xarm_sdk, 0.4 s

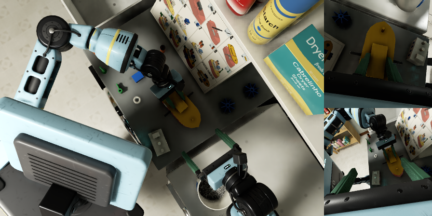R 458 -144 317, 5 80 -60, 97 -18 -17, 110. L 519 6 85, -4 -64 -77, -100 6 1, 39. Base. Camera 405 -33 1069, 5 6 -100, 73 -69 0
right.set_servo_cartesian([458.1, -144.0, 317.0, -164.5, -51.6, 67.1])
right.set_gripper_position(850)
left.set_servo_cartesian([518.6, 5.9, 85.3, 179.6, -39.8, -93.0])
left.set_gripper_position(300)
base.move(0.0, 0.0, 0.0)

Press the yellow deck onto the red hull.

right.set_servo_cartesian([458.0, -144.2, 317.3, -164.6, -51.6, 67.1])
left.set_servo_cartesian([518.7, 14.8, 89.6, 179.3, -40.4, -75.9])
left.set_gripper_position(217)
base.move(-0.1, 0.2, 0.0)
